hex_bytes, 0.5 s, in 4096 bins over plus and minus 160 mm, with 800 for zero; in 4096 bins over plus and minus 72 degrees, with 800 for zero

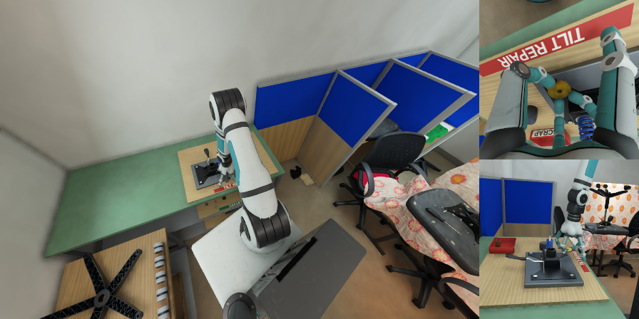R -73 933 571, 3 99 10, -61 -6 79, 31, tips 0 -24 132, 94 -31 143, 14 19 132, -13 19 132, -94 -30 142. Base. Camera 1813, 0 80 60, 100 0 0

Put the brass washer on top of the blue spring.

7EE815706800800800E48800800800800800800800800800800800800800800800800800800
